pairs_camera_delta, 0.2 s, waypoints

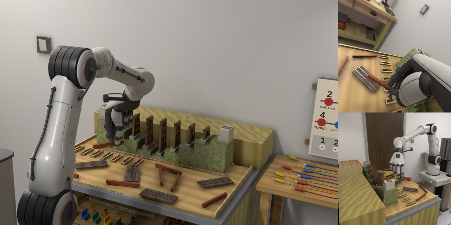R -197 102 1725, -5 95 31, -49 -29 82, 2, tips 21 54 176, 34 78 178, 9 79 178, -14 61 79, -31 60 72. Base. Camera 1597, 3 -95 -30

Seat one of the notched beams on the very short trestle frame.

position x=+4 y=-23 z=+16 rotation rx=+0.6 ry=+9.0 rz=+2.7 grip=-2 thumb thumb_x=+2 thumb_y=+20 thumb_z=-7 index index_x=-2 index_y=-11 index_z=-4 middle middle_x=-1 middle_y=-10 middle_z=-5 ring ring_x=+0 ring_y=+0 ring_z=+0 little little_x=+1 little_y=+0 little_z=+0 | base forward=+0 left=+0 turn_left=+0.0
